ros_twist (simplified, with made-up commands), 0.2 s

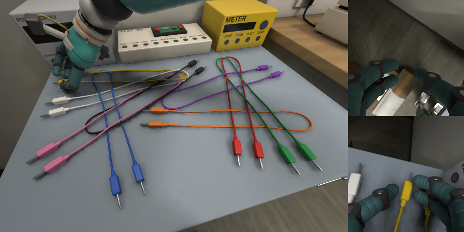R 524 174 21, 14 73 -67, 94 12 32, 18, tips 0 -18 145, 12 17 146, -12 17 146. L 450 423 236, 14 31 -94, 52 -83 -19, 19, tips 0 19 145, 12 -17 147, -12 -17 147. Base. Head -15 52. Camera 181 -19 235, 59 -15 -79, -25 -97 0

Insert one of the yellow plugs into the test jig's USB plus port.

right_twist: {linear: {x: 0.000, y: 0.000, z: 0.000}, angular: {x: 0.00, y: 0.00, z: 0.00}}
right_gripper: {position: 0.017}
right_thumb: {thumb_x: 0.000, thumb_y: 0.010, thumb_z: 0.006}
right_index: {index_x: 0.000, index_y: -0.007, index_z: -0.004}
right_middle: {middle_x: 0.000, middle_y: -0.007, middle_z: -0.004}
left_twist: {linear: {x: 0.000, y: 0.000, z: 0.000}, angular: {x: 0.00, y: 0.00, z: 0.00}}
left_gripper: {position: 0.019}
left_thumb: {thumb_x: 0.000, thumb_y: 0.000, thumb_z: 0.000}
left_index: {index_x: 0.000, index_y: 0.000, index_z: 0.000}
left_middle: {middle_x: 0.000, middle_y: 0.000, middle_z: 0.000}
cmd_vel: {linear: {x: 0.000, y: 0.000}, angular: {z: 0.00}}
head: {pan: 0.00, tilt: 0.00}
